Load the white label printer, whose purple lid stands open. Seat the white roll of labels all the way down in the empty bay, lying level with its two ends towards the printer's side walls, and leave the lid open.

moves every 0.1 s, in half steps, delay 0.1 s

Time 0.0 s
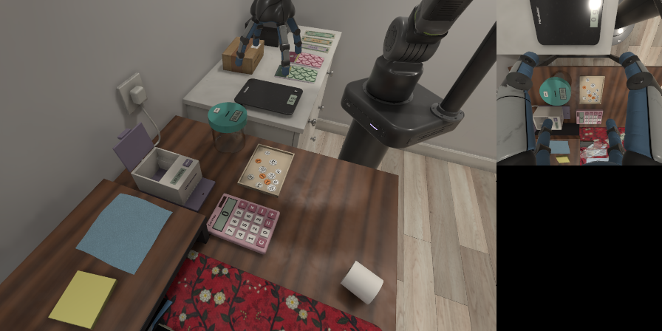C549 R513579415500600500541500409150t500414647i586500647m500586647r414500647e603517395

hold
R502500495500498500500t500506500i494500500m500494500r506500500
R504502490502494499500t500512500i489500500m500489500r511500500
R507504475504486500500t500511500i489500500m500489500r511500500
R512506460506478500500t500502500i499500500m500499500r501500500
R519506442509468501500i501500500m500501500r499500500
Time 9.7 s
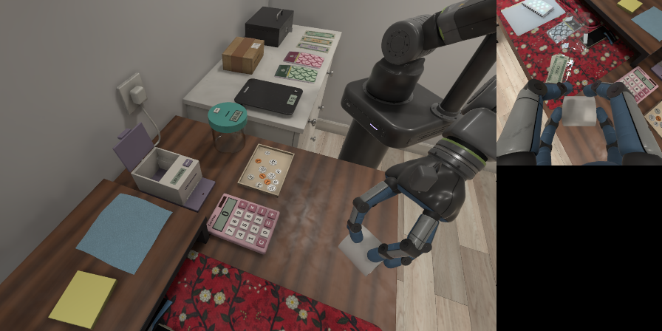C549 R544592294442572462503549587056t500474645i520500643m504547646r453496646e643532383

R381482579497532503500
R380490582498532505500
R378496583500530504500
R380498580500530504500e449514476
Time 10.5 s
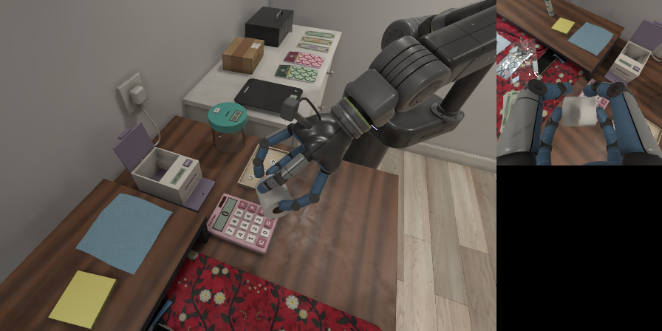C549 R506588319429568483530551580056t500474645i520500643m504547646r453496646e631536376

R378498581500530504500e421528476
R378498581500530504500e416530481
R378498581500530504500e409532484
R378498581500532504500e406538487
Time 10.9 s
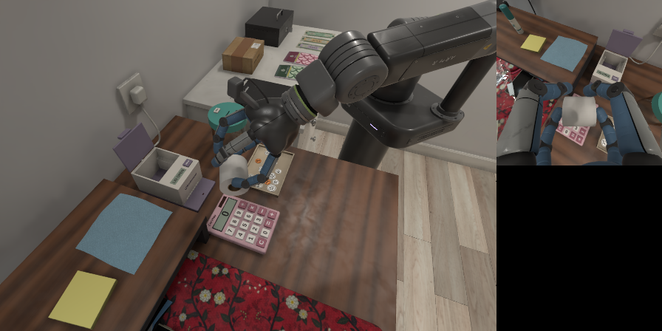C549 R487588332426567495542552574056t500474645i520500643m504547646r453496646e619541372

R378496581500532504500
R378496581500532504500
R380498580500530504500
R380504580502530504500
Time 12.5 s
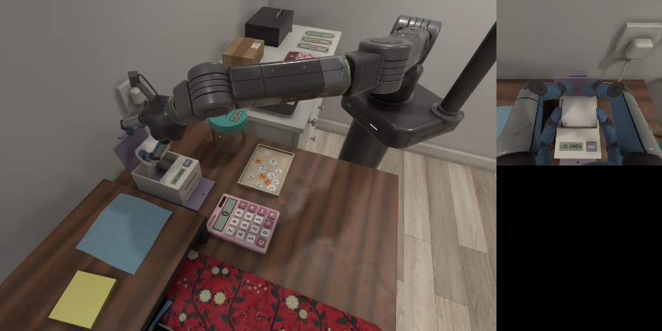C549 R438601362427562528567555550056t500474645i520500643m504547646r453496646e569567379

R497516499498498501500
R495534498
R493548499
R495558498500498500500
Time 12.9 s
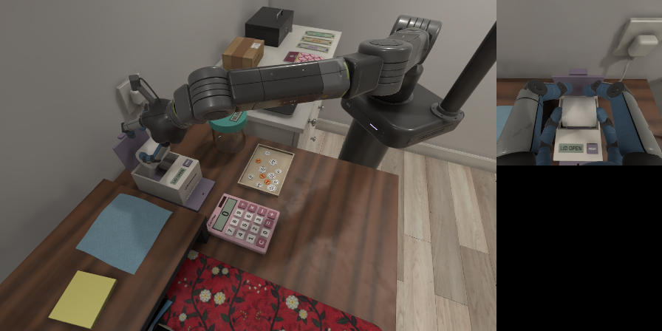C549 R438604362427562527566555551056t500474645i520500643m504547646r453496646e569568379

R496560500
R500552500
R500542500
R500532500e501508497
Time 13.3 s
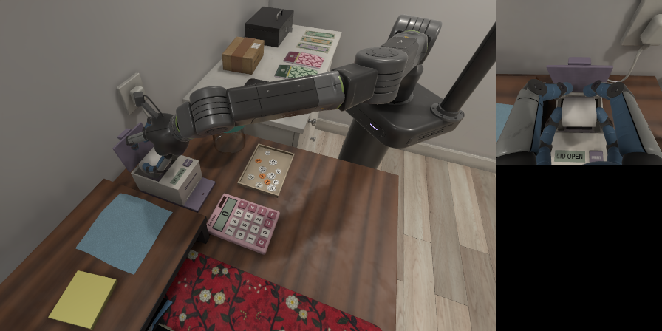C549 R437613362427562527566555551056t500474645i520500643m504547646r453496646e569573378

R500526500e500502500
R500516500
hold
hold
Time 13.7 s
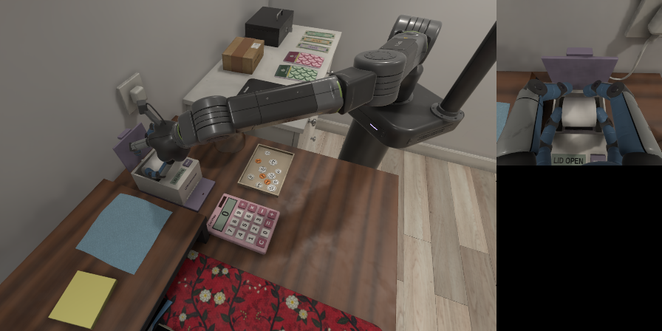C549 R437617362427562527566555551056t500474645i520500643m504547646r453496646e569574378

hold
hold
Rt500498500i503500501m497494499r506503499
R500498500t500487502i516500503m497500500r500503500
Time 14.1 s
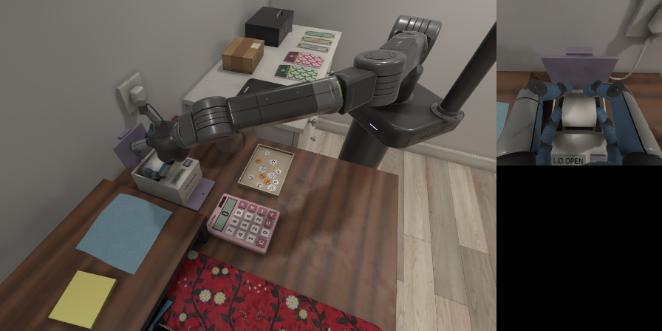C549 R437617362427562527566555551056t500474645i520500643m504547646r453496646e569574378

Rt500475502i530500503m497506500r494503500
Rt500474501i532500502m497508500r492503500
R500498500t500482500m497507500r493503500
hold
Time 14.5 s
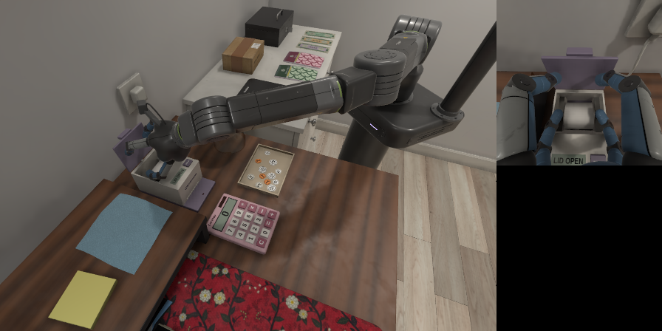C549 R437616362427562527566555551087t500450647i548500647m501553646r447499646e569574378

Rm499502500r498501500
hold
R500498500
R502490499
R506478498
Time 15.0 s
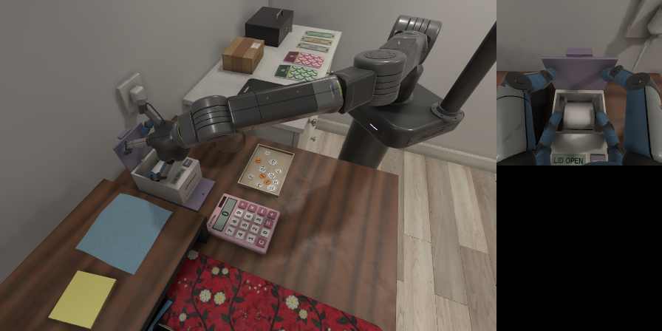C549 R437616362427562527566555551095t500445647i555500646m500556647r444500646e569574378

R515458494
R525438492
R540416486
R551402483
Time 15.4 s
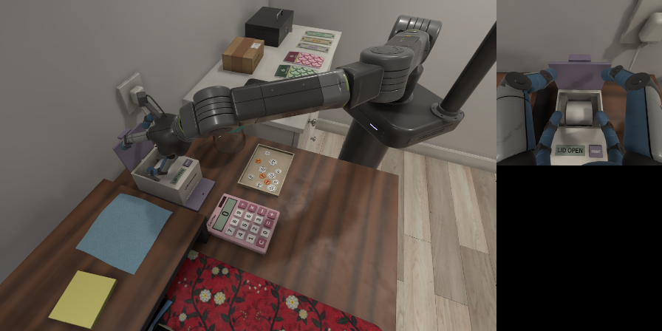C549 R440610361427562527566555551095t500445647i555500646m500556647r444500646e571571377

R556400479e554440480
R553410482
R541428485
R530448490
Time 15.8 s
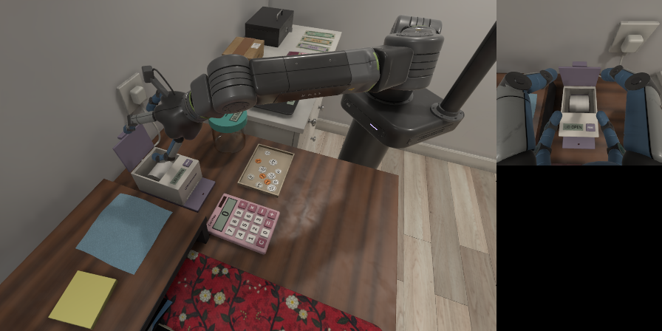C549 R448595358426562526566556551095t500445647i555500646m500556647r444500646e579562374

R517470495
hold
hold
R502498499
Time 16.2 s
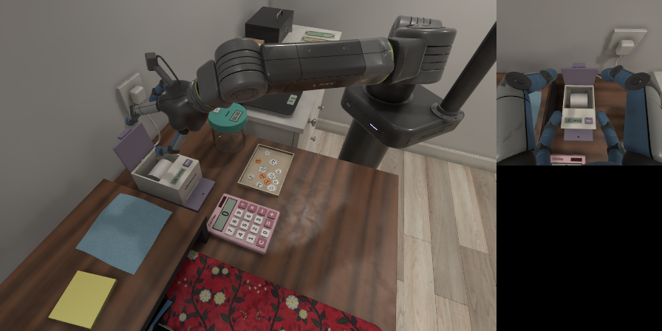C549 R451590357427562527566555551095t500445647i555500646m500556647r444500646e582559373

hold
hold
hold
hold
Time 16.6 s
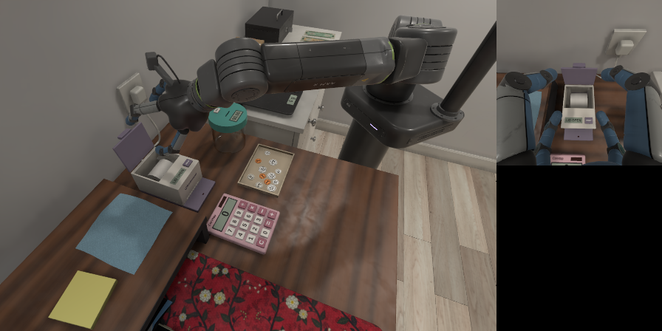C549 R451589357427562527566555551095t500445647i555500646m500556647r444500646e582559373

hold
hold
hold
hold
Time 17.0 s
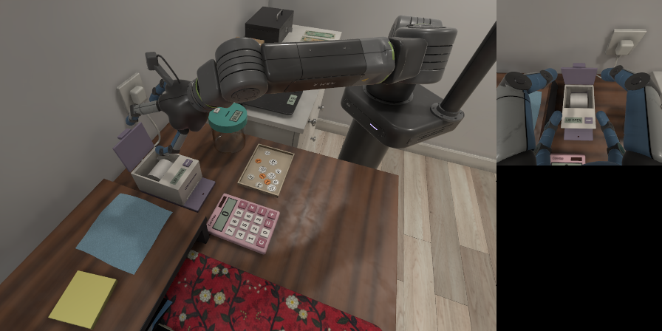C549 R451589357427562527566555551095t500445647i555500646m500556647r444500646e582559373

done
